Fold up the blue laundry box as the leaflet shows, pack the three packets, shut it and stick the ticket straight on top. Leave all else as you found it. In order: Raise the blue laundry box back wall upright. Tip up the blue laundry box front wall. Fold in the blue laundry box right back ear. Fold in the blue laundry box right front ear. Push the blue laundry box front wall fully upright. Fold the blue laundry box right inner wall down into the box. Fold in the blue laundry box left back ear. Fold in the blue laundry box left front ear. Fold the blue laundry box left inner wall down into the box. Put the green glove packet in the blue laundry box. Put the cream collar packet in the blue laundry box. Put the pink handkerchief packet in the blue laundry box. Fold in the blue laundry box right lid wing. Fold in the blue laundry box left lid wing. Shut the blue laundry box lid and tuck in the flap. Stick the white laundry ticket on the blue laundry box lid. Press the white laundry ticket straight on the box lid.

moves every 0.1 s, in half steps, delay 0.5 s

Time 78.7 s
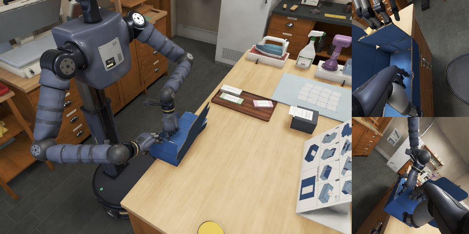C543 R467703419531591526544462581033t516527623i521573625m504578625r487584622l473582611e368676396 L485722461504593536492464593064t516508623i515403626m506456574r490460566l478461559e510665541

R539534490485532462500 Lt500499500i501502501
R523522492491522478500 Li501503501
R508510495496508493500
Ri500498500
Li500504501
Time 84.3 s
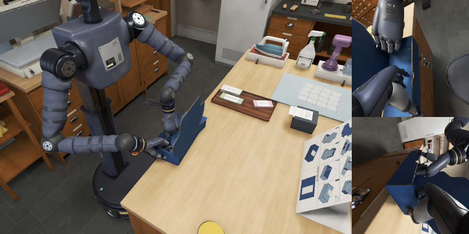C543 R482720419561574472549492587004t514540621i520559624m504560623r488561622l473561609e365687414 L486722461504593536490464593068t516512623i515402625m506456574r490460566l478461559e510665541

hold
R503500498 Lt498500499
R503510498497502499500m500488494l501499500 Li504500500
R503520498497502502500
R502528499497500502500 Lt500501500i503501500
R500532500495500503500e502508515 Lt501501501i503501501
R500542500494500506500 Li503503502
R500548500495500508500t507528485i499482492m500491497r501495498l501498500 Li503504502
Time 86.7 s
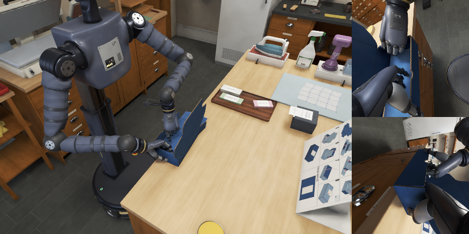C543 R483726419561572467549499587003t508540621i519557624m504559624r488559621l472560609e366689417 L486722461505593536490464593069t515512623i515401625m506456574r490460566l478461559e510665541

L546458528467466507500t500485501i498511500
L552474538460462508500t500495501i499502500
L556484543459460507500t500491501i500510500m500500499r500499499
L560496550461460506500t500497500i500500499m500500501r500499500
L564506557461462506500t500499499i500502499
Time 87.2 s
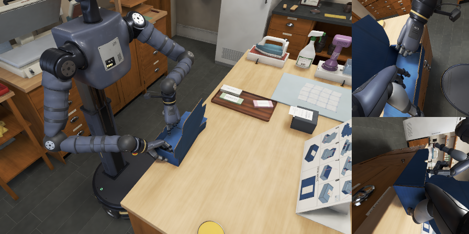C543 R483725419560573467549499587003t509540621i519558624m504559624r488559621l472560609e366689417 L485709462488593534475464590065t515509624i517403626m506456574r490460566l478461559e512662543

L566514563461462506500t500500499i500499499m500500501
L552514552467470504500t501490500i501514500m500500499r500500499
L528508525482486502500t500499500i500501500m500500499r500501500
L511504502496496500500t500501500
Lm500500501
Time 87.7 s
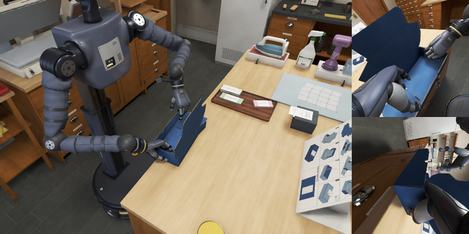C543 R483725419560573467549499587003t509540621i519558624m504559624r488559621l472559609e366689417 L497701471478597494446493584042t515492625i515415626m506456574r490460566l478461559e508659574

hold
hold
hold
L506504494
hold
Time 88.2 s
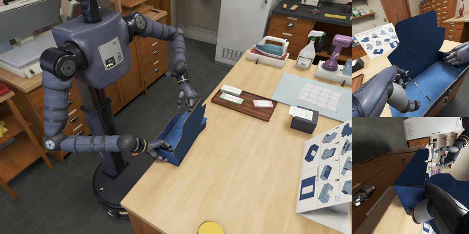C543 R483725419560573467549499587003t509540621i519557624m504559624r488559621l472559609e366689417 L507703481479592468430509570039t515490625i515417625m506456574r490460566l478461559e499652594

hold
L505502497
hold
L506504498
L532510510489490502500
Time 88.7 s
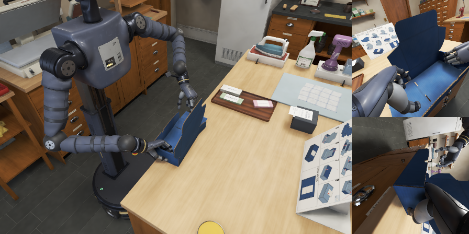C543 R483725419560573467549499587003t508540621i519558624m504559624r488559621l472559609e366689417 L507703481479592468429508570042t515492624i515415625m506456575r490460566l478461559e499652593

L571518526477476505500
L587524521473472505500
L584524502476476503500
L568524462485486502500e505540466
L552522425496494500500e525550435
L532528430
L513542468
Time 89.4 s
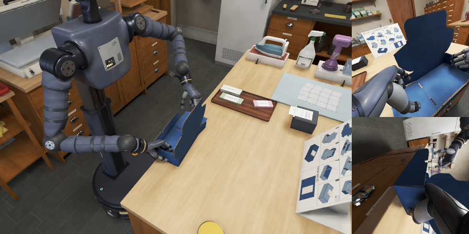C543 R483725419560573467549499587003t508540621i519558624m504559624r488559621l472559609e366689417 L515705483481589459424513563042t515492624i515415625m506456575r490460566l478461559e497650597

L502550496
L499552503
L490536514
L473516532
L455504533
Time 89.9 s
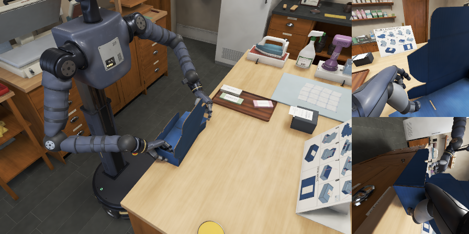C543 R483726419560573467549499587003t509540621i520558624m504559624r488559621l472559609e366689417 L530710473485583447417518552042t515492624i515415625m506456575r490460566l478461559e498660588

L447502524
L442502506
L440502488
L442502473i500502501
L449502461
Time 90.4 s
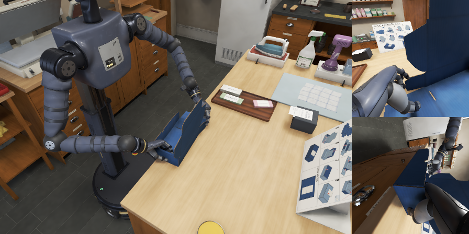C543 R483725419560573467549499587003t509540621i519558624m504559624r488559621l472559609e366689417 L527720476485583447417518552042t515492624i515415625m506456575r490460566l478461559e493664589

L462502448i501502501e488536465
L476502439
L493500436i501502500
L504502436
L515502445
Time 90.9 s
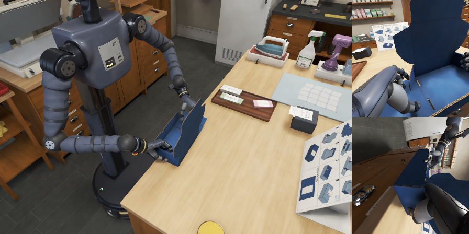C543 R483725419560573467549499587003t508540621i519557624m504559624r488559621l472559609e366689417 L511720477485583447417519552042t515492624i514413625m506456575r490460566l478461559e482669593

L521504458
L517504475
L510502489i500498499
L500502504
L492500521
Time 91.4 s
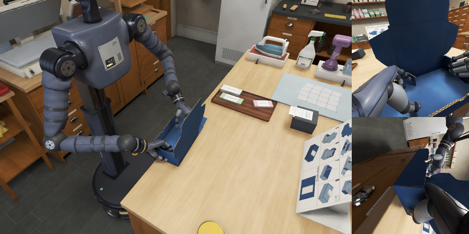C543 R483725419560573467549499587003t508540621i519557624m504559624r488559621l472559609e366689417 L505720463485583447417518552041t515492624i515416626m506456575r490460566l478461559e481679581

L487498544i500498500
L490494563i500498500
L500472571
L513444570i500500501
L514450545e525442551
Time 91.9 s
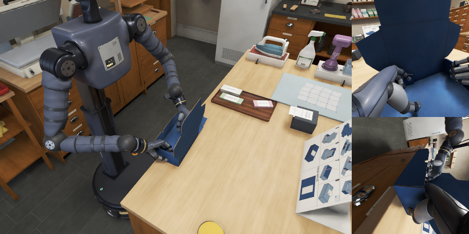C543 R483726419560573467549499587003t508540621i519558624m504559624r488559621l472559609e366689417 L507720458485583447417518552041t515492624i515416625m506456575r490460566l478461559e483680576

L510480515i500501500
L506498498
hold
hold
hold
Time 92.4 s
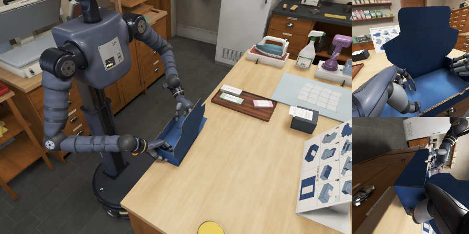C543 R483725419560573467549499587003t508540621i519557624m504559624r488559621l472559609e366689417 L506713474485583447417519552042t515492624i515414625m506456575r490460566l478461559e482670592

hold
L495482518501520494500
L486464537502542489500
L486474545503554486500
L491494541503554486500
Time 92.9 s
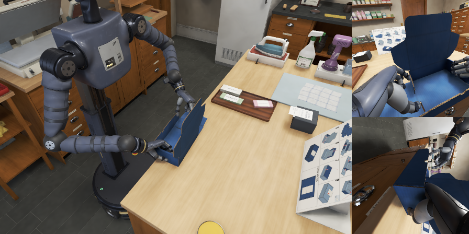C543 R483725419560573467549499587003t508540621i519557624m504559624r488559621l472559609e366689417 L506710477485583447417518552042t515492624i515415625m506456575r490460566l478461559e484666595

L499502529501538490500
L504502514501520494500
L502504506501514497500
L500502504501512497500e511482498
L500502504501510497500
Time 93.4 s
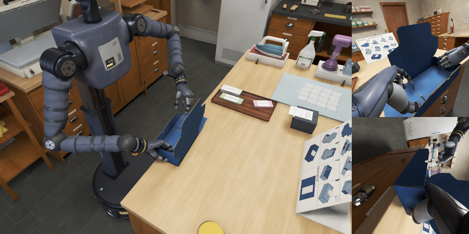C543 R483725419560573467549499587003t508540621i519557624m504558624r488559621l472559609e366689417 L503705485477586454438524575042t515492624i515415625m506456575r490460566l478461559e492650601

L499504506502512499500
L503502505501512497500
L502502503501512497500e515474493
L494502502502514499500
L500502504501512497500e523466483
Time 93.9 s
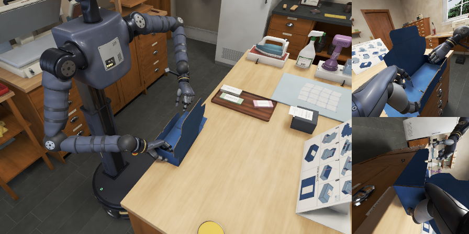C543 R483725419560573467549499587003t508540621i519557624m504558624r488559621l472559609e366689417 L502705489474587459454526585042t515492624i515415625m506456575r490460566l478461559e499638602

Re502502503 L507506507502510496500e504488500
L505506511502514496500
L497504514501520497500
L498502511500520496500
L498502508501518494500
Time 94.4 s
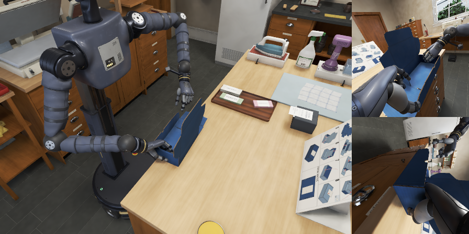C543 R483725419560573467549499587003t508540621i519557624m504559624r488559621l472559609e366689417 L501705491472588462465527590042t515492624i515415625m506456575r490460566l478461559e503631600

L498502508501516494500
L485512514501512497500
L458528527
L449542528500502500500
L473548513
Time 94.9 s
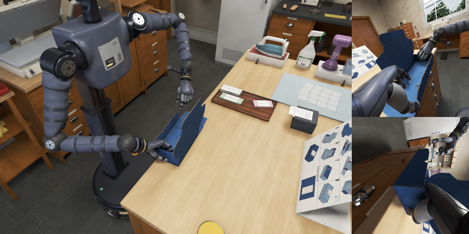C543 R483725419560573467549499587003t508540621i519557624m504558624r488559621l472559609e366689417 L500706495471590467479527594042t515492624i515415625m506456575r490460566l478461559e501631601

L498550501
L507550496
L518540491
L542520481
L557504466
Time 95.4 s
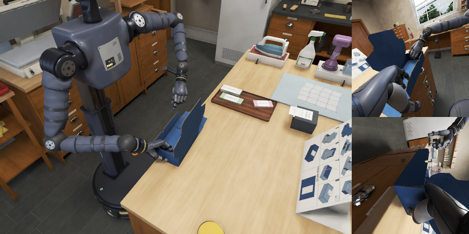C543 R483725419560573467549499587003t508540621i519558624m504559624r488559621l472559609e366689417 L491712501471591469486528595042t515492624i515415625m506456575r490460566l478461559e498632604

L556498453
L543498440
L524500433
L503500430i499498500e538508448
L482500434e543496444
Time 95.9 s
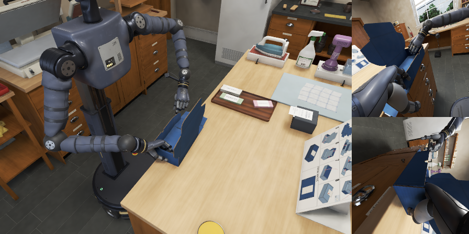C543 R483725419560573467549499587003t508540621i519557624m504559624r488559621l472559609e366689417 L497721499471591469486528595042t515492624i515415625m506456575r490460566l478461559e498641601

L465500444e546482445
L455502460i500498500e546470445
L453500471
L457502485i500498500
L464506495
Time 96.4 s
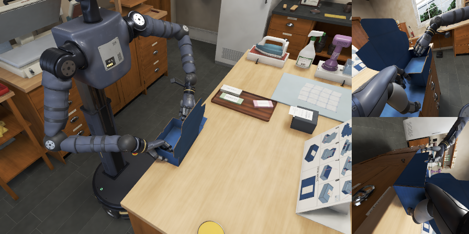C543 R483725419560573467549499587003t509540621i519557624m504559624r488559621l472559609e366689417 L502720483471591469486528595041t515492624i515416625m506456575r490460566l478461559e506645590

L477506501
Li501500500
L513502499
L532500499i501501500
L548498508
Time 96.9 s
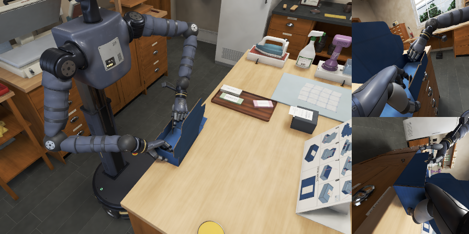C543 R483726419560573467549499587003t509540621i519558624m504559624r488559621l472559609e366689417 L491720475471591469486528595042t515492624i514414625m506456575r490460566l478461559e519636574

L557496519i500502500e453542568
L560482531e455524564
L557452537e466490562
L547442537e475472554
L526464519e488480526
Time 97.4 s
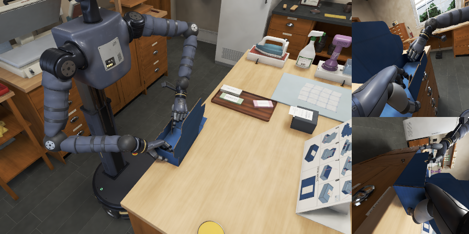C543 R483726419560573467549499587003t508540621i519558624m504559624r488559621l472559609e366689417 L492720475471591469486528595043t515492624i515413625m506456575r490460566l478461559e519636574

L509492504
hold
hold
hold
hold
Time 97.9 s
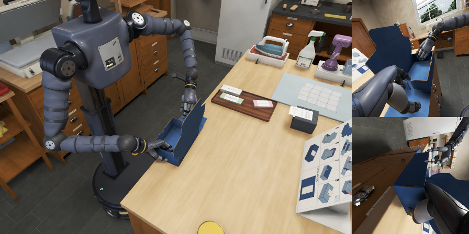C543 R483725419560573467549499587003t508540621i519557624m504559624r488559621l472559609e366689417 L505710484471591469486528595042t515492624i515415625m506456575r490460566l478461559e509638590

R501522497t508523490i500487495m500494498r500498499 L500496526497488518500t500504500i500496500
R503516498t503508497i500496498m500498499r500499500l500499500 L495490555494476535500t500513500i500487500
R503512498t500499500i500501500m500501500r500501500l500501500 L493488571491472541500t500519499i500483500
R505506497500498504500t500498500i500502500m500502500r500502500l500503500 L495488567492474540500t500516498i500486498
R505502497t500497500i500503500m500503500r500504500l500504500 L497490552494480532500i500492498
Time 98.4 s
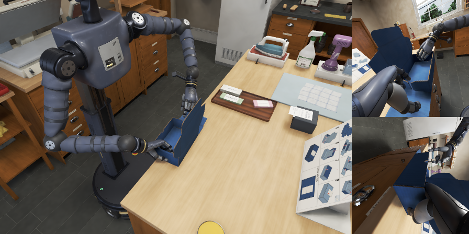C543 R483726419560573467549499587003t508540621i519557624m504559624r488559621l472559609e366689417 L505710485471591469486528595042t515492624i515415625m506456575r490460566l478461559e508637591

R503498498t500497500i500504500m500504500r500505500l500505500 L497492533495484522500i500496499e472488527
R501496502t503487502i501512501m500510501r500509500l500509500 L495496527496488519500e475498520
R501494502t505488502m500508501r500508501l501509500 L492496529497490518500e474500519
R501486502501500502500t505491502i501506501r500505501l500507500 L495496529496488517500e469502522
R498454501507500515500t504488501i501509500m500510500r500510500l500512500 L497502521497490514500e473508517
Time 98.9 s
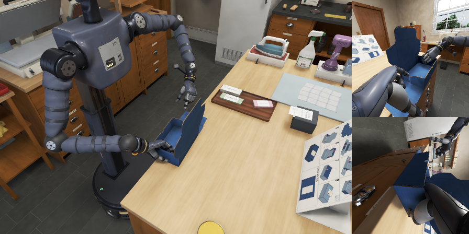C543 R484726419559574468548500588008t508537622i519560624m504560624r488561621l472561609e367689416 L503707499453577457459525588070t515511623i515397624m506456575r490460566l478461559e498635603

R496430500513500525500t502482500i501516500m500517500r500514500l500518499 L498508515497490514500e474518512
R496440500513500525500t501476500i500523500m500520501r500522500l500522497 L499512522494484525500e462528515
R496462500510500520500t501479500i500520500m500521500r500518500l500518495 L498518534493478533500e448534519
R495470503510500515500r500514500 L496520543491474539500e439536520
R495468503511500517500 L496524550491470546500e427540520
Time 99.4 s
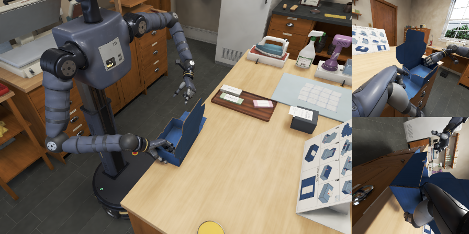C543 R484723419557576469548500588032t513524624i520571625m504570625r488571622l473572610e368689416 L502705507447567448446520582073t515513623i515394624m506456575r490460566l478461559e491633610

R501468509510500520500t500498500m500502500 L494526551491470546500e424540515
R519474523511498521500 L494522539493476538500e440530510
R539484544512494523500 L497514525494484525500e463518505
R558494562512492523500 L500506512498492511500
R562506568509494522500 L498508504498494508500
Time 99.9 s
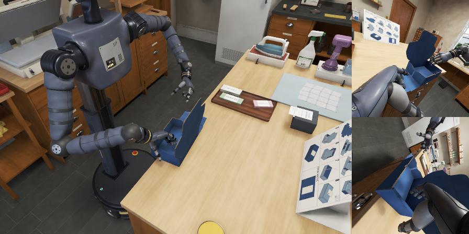C543 R482710420542588477548500588087t515496624i521598625m504598625r488597622l472599605e377687409 L501708514441547434428507569073t515513623i515394624m506456575r490460566l478461559e479640614

R545538552507496515500 L485520502496488519500e462528496
R524568530504496507500 L470534505493478533500e431548492
R506590513 L456546509492470543500e410556486
R498590501500500500500 L458544508491472541500e413548482
R499564498 L474526504494484525500e447528486
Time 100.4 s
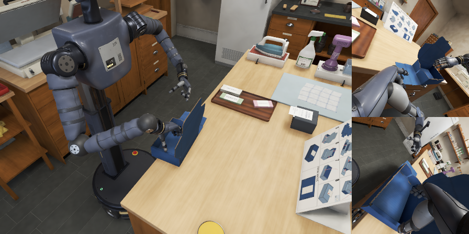C543 R490706431523597488544500590089t515495624i521598625m504599625r488598622l472599605e396686408 L501711522444529422418491556073t515513623i515394624m506456575r490460566l478461559e466647617

R502536499 Le483508496
R503524501
R499524498
L502502499
R499522498
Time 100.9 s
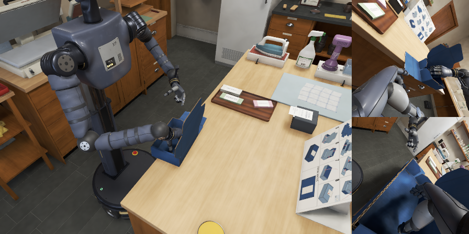C543 R495725437517598491542501591088t515495624i521598625m504599625r488599622l472599605e403688414 L492720523456507410414467539073t515513623i515394624m506456575r490460566l478461559e448658614

R502522499
R501522497i502501500
hold
hold
L504500500
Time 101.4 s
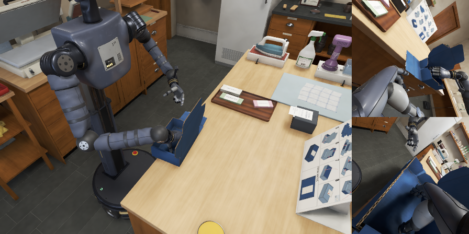C543 R495727437519598493542499591088t514495624i520598625m504599625r488599622l472599605e402689415 L492720523457506410414466539073t515513623i515394624m506456575r490460566l478461559e446659613

Rt501501500i502502500 L503498501
hold
Rt501501501
Ri502502500
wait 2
Li501500500m500500503r500500501
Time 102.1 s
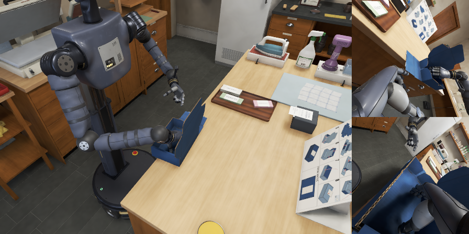C543 R495727437519598493542498591088t515495624i521598625m504599625r488599622l472599605e402689415 L492720523457507410414466539073t515513623i515394624m506456575r490460566l478461559e446659613

Li503500500m499499520r499501514l501502505
Rt501500499i502503500 Li505500500m498478541r498489539l501500526
Li505500500m498445544r496459553l497476546
Lm499447529r498433539l492441539
Ri502503499 Lm500461509r499449516l492438517
L504502500m500482500r501474501l497462498
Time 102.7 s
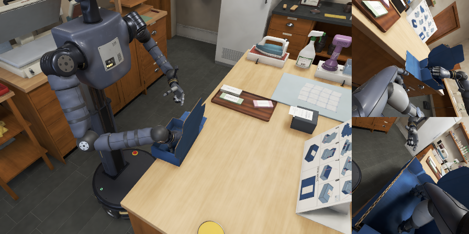C543 R495727437519598493542498591088t515496625i521598626m504599625r488599622l472599605e402689415 L492720523457507410414466539072t515513623i515394624m506456575r490460566l478461559e446658613

Lr500490498l500487495
Ri502502499 Ll500494497
Lr500496499
Ri502502499
hold
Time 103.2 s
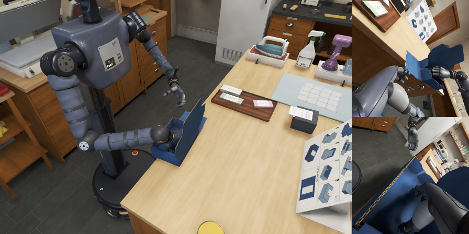C543 R495727437519598493542498591088t515495624i521598626m504599625r488599622l472599605e402689415 L492720523457507410414466539096t515513623i521395624m504402626r487403623l472411609e446658613

hold
hold
Rt500500501
hold
Ri502502500 L503504498
L499528487501498502500e483528480
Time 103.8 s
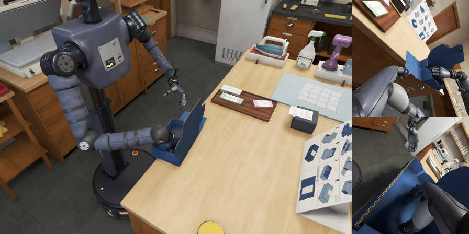C543 R495727437519598492542499591089t515495624i521599625m504599625r488599622l472599605e402689415 L492720523457507410414466539096t515513623i521395624m504394625r487393622l472396602e446659613

L495560473501496502500e464562454
Rt500501500 L503560460e470568445
Ri502502500 L517540456502498499500e490554454
L531518455e510536468
L535506454t500497501i500502501m500503500r500503500l500502501
L528480466
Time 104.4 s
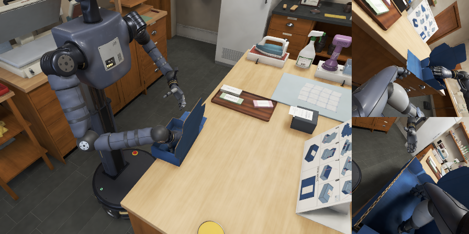C543 R495727437519598493542499591089t515495625i521598625m504599625r488599622l472599605e402689415 L492724522457507410414466538096t515513623i521395624m504394625r487393622l472396602e445661612

L515456483t500495501i500505501
Rt501500499 L509448492501506490500t500496501i500504501m500504500r500503500l500502501
L506454491499514477500t500495501i500505501l500499500
L510460489499524465500i500503501m500501501r500505500l500502501
Rt501501500 L511464488499530453500t500489502i500506501m500502501r500506500l501505503e532498501
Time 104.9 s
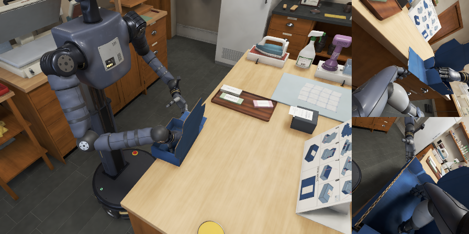C543 R495727437519598492543499590089t515495625i521598625m504599625r488599622l472599605e402689415 L497731510459507409414466537096t515511623i521395624m504395625r487395622l472397603e444674601

L512470485500534443500t500478502i500511502m500505501e537502495
Ri501502500 L514474481499538439500t501470500i500515501m500508500r500504500l500503501
Rt501501501 L516476480499542434500t501470498i501516501m500508500
L515480479498542433500t502475495i501515499m500509499r500504500l500503501
L516480476498542433500t499520499i502494498m500504499r500505500
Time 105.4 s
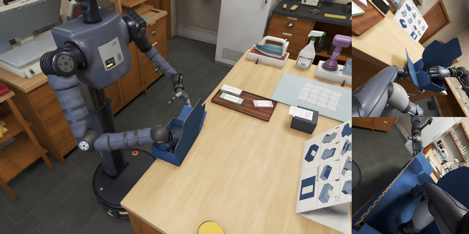C543 R495727437519598493542498591089t515495624i521599625m504599625r488599622l472599605e402689415 L498719508450517415414483548090t515505625i520402626m504399626r488400622l472400605e448671604

L513476473501542433500t499516500i501501498m500511500r500516500l500509503e554498485
L512472466501542433500t499522500i501490498m500503500r500506500l500506502e557494485
L512472459499542434500m500503500r500503500e557496481
Ri502502500 L509472454499542434500t500507500i501490499m500497500r500496500l500499500
L509470454499540432500t500501500i501495500m500501500r500499500l500501500
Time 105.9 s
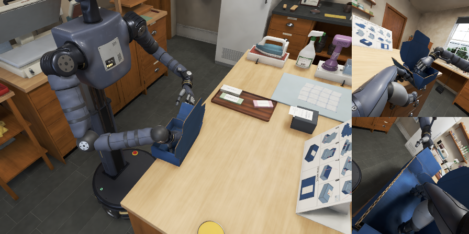C543 R495727437519598493542498591089t515495624i521598626m504599625r488599622l472599605e402689415 L501713504442550436441529576035t517466623i520423627m504410625r488407622l472406607e459672601

Rt501501501 L502472447500540436500m500501500r500501500
L493476436499536442500t500497500i500501501m500502500r500502500l500503500
L488486432496528446500t500495500i499505501r500502500
Rt500502500i501501500m500499500 L485496436493520448500t500490500i499508501m500501500
Rt500509501i500497500m500497500 L487512446487508456500t499500500i499503500
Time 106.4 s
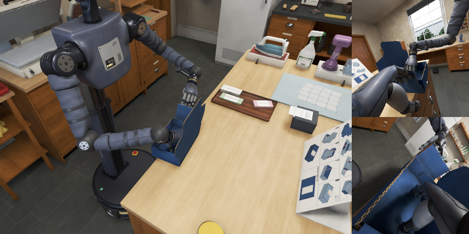C543 R495727437519598493542498591088t515495624i521598626m504599625r488599622l472599605e402689415 L504707494463582456502548588063t515492624i521413624m504415625r488414622l472411609e473672596

Rt500517501i500493501m500495500 L493528455480496465500t500502500i500499500r500501500
Rt501520502i500491501m500495500 L504538462476484470500i500496500
Rt501516501i500492501m500498500 L518538465474476469500t500502500i500496500
Rt502508501i501494501m500501500 L529536467473470468500i500496500
Rt502503500i501496500m500503500 L533534470475468464500
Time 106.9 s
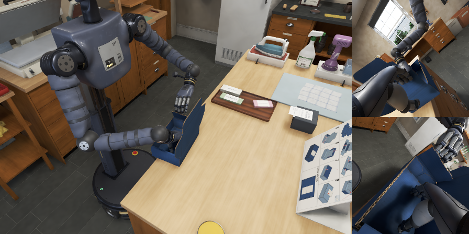C543 R495727437519598493542499591088t515496625i521598626m504598625r488599622l472599605e402688415 L502703478499591458548537579051t515485624i521421625m504417625r488416622l472415609e483674587

Rt502500500i501497500 L525526480484476475500
Rt502499500i501498500m500502500
Rt502498500i501499501 L506504498499498498500i500502501
Rt502497500m500501500
Ri501500501m500501500 L503504498i500504500
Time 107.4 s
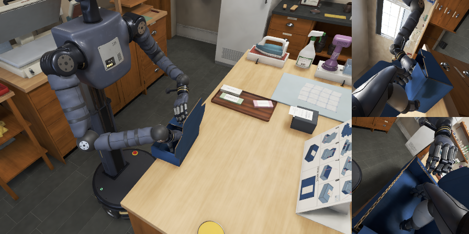C543 R495727437519598492542499591079t513502625i520598626m504594625r488599622l472599605e402688415 L507710468535574442545541579057t515489624i521416625m504417625r488417622l472415609e470682585

Rt502496500i501501500 Lt500497500i500502500m500503500r500502500l500503500
Rm500501500 L503502493i500503500r500503500
Rt502496499 L502500489504500500500t500496500i500504500m500503500r500504500l500503500
Ri501500500 L500512488515500493500t500498500m500502500
Rt502501500i501499500m500499500 L500530488525500487500t500496500i501504500m500504500r500504500l500503500
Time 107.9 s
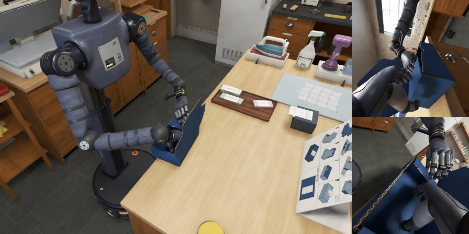C543 R495727437519598492542499591081t513501625i520597626m504597625r488599622l472599605e402689415 L509712467545567441543542580058t515489624i521415626m504417625r488417622l472415609e463685583

Rt502501500 L499538491534500483500i501505500l500503500
Rt502500500i501500500m501500500 L501538494538500481500t500496500i501505500m500505500r500505500l500505500
Rt502499500m500501500 L503530498536500482500i500502500m500501500r500504500l500505500
L504524500531500485500t500494499i500502499
L507520500526498486500t500493499i500504499m500502499r500504500l500504500e486516466
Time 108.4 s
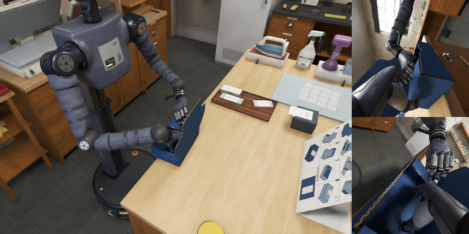C543 R495727437519598492542499591084t513498625i520597626m504598625r488599622l472599605e402689415 L508714465547570446544534583051t515485624i520419626m504421625r488421622l472418609e463686581

Rt502498500 L507518500525498487500e488514470
L507512503516500492500t501496500i501504501e495506482
L509506504t501495499i501504500m500502500r500502500l500502500
L509506504t501494499i500505500m500503500r500502500
Ri501500500 L510506505t500495499i500505499m500503500r500502500l500503500
